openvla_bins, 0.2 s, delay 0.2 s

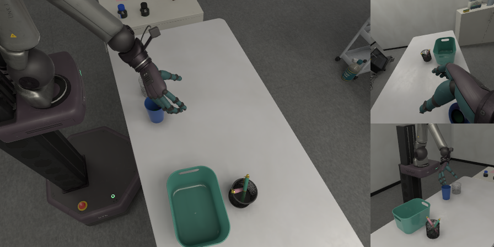R -17 -98 798, 69 22 69, 10 91 -39, 96, tips 15 -8 124, 21 102 125, 4 103 125, -13 103 122, -28 100 104. Camera 1574, 2 -50 -87

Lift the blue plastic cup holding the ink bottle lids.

112 127 137 128 120 139 254 128 128 128 128 128 128 128 128 128 128 128 128 128 128 128
